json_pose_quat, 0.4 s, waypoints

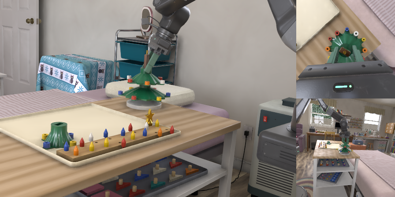R 672 83 940, 23 37 -90, 86 -51 0, 40. Base. Camera -381 1074 1158, 70 -67 -22, -68 -73 6
{"arm": {"position": [0.672, 0.083, 0.940], "rotation": [0.109, -0.848, -0.481, -0.195], "gripper": 0.040}, "base": [0.000, 0.000, 0.000]}

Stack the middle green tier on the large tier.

{"arm": {"position": [0.672, 0.083, 0.939], "gripper": 0.060}}
